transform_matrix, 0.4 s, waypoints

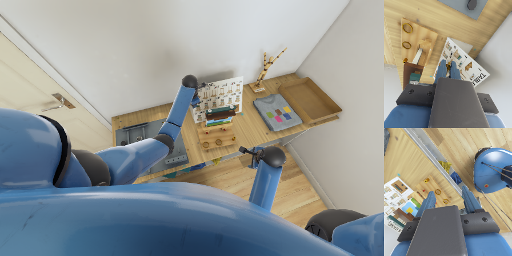R 360 -244 1029, 25 -3 -97, -97 2 -25, 66. L 632 120 1039, 20 -5 -98, 77 62 13, 12. Base. Camera 95 14 1734, 47 10 -88, 21 -98 0
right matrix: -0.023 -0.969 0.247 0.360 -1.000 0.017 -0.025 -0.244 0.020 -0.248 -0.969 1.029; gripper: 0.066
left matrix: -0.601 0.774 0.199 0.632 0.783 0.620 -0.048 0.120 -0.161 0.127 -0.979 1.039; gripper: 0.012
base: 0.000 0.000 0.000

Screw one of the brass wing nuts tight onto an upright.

right matrix: -0.023 -0.969 0.248 0.360 -1.000 0.017 -0.025 -0.244 0.020 -0.248 -0.969 1.029
left matrix: -0.623 0.781 0.048 0.617 0.781 0.624 -0.019 0.037 -0.045 0.026 -0.999 1.074; gripper: 0.000
